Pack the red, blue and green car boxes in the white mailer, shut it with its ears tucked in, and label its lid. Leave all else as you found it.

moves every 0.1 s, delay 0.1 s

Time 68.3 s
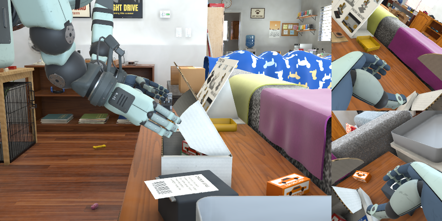C511 R499531408558547566562527426053t513507605i517572605m504572605r490572602e443444365 L498530502580530448452480415052t512493605i517428605m503428605r490428602e450452537

R514478486502497515500 L510480517495503512500e457498550
R520477488503496516500 L516481514496505514500e470486523
R525478490503496518500 L518483508497507516500
R529480493503496518500 L519485503497508516500
R530482498504496518500 L520488501497509516500
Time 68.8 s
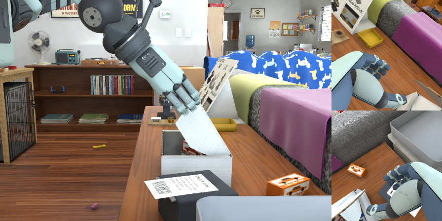C511 R509519401538558572554549432054t513506605i517572605m504572605r490572602e431429363 L505520509565545438452461421053t512493605i517428605m503428605r490428602e430445559

R532482501504495518500 L521489500497509516500
R529483502503496516500 L520489500498509515500
R524487501503497513500 L520489500498510515500
R515491500502498509500 L520489499497510515500
L520489499497509515500
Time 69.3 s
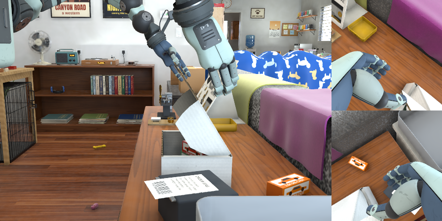C511 R524511401515561578541568439054t513506605i517572605m504572605r490572602e439432372 L516515509538557427454443432053t512493605i517428605m503428605r490428602e431439555

R499498500 L518489499498508514500
L515490499498508513500
L511493499498506509500
L504497499
hold
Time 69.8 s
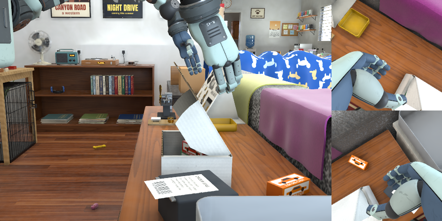C511 R525510401514561578540569439054t513506605i517572605m504572605r490572602e441433373 L525510508514560422460431440053t512493605i517428605m503428605r490428602e440439544

hold
hold
R495500510 L497499489
R491500521501499500500 L495498478
R486500530 L491497468501501500500
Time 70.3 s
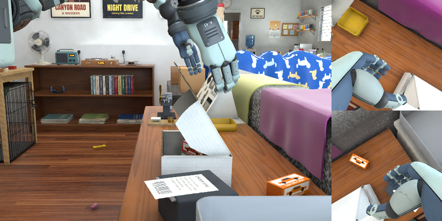C511 R524510404514561578540569440054t513506605i517572605m504572605r490572602e441432373 L524510504514560422460431440053t512493605i517428605m503428605r490428602e440439543

R481502534 L487498465
R476506527500500501500 L480503471500501502500
R472510516500500503500 L474508483500501504500
R470513508500500505500 L471512492500501505500
R469515502500500506500 L469515497500500506500
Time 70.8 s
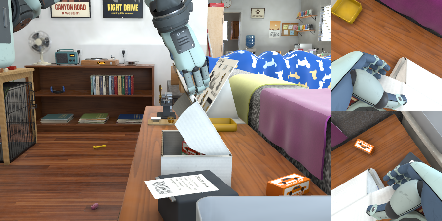C511 R512514417511561579539570440054t513506605i517572605m504572605r490572602e438428376 L514512491511562422461430440053t512493605i517428605m503428605r490428602e440435540

R472519500500499506500 L471520499500500506500
R475523499500499507500 L475523500500500507500r499500500
R478527499500500508500 L478526500499500507500
R480528499500500507500 L480528500500500507500
R483529500500500507500r500501500 L483529500500500507500
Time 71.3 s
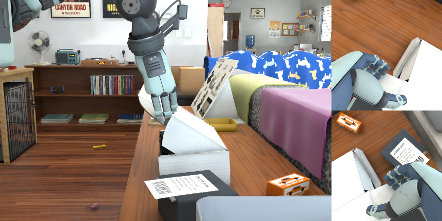C511 R498526418503561579529575440054t513506605i517572605m504572605r490572602e438429374 L500525491503562422470426440053t512494605i517428605m503428605r489428602e439438544

R485531501500500507500 L486530499500500507500r500499500
R488531502499500507500r499502500 L488531498500500507500
R491530502499500506500 L490529498500500506500r500499500
R493526502500500504500 L493525498500500504500
R494522502500500503500 L495522497500500503500
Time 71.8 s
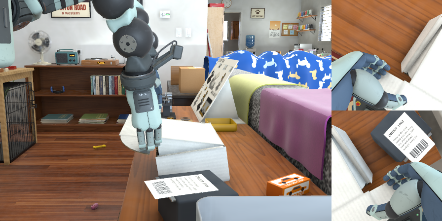C511 R491543418495562578520577440054t513506605i517572605m504572605r489573602e445438375 L493542490495562422480423440053t512494605i517428605m503428605r489427602e444445542

R496520503500500502500 L495520497500500502500
R497521504r500501500 L496520497500500501500
R497521504500500501500 L497520496500500501500
R497520505r501499500 L497520495500500501500
R496518508500500501500 L496518493
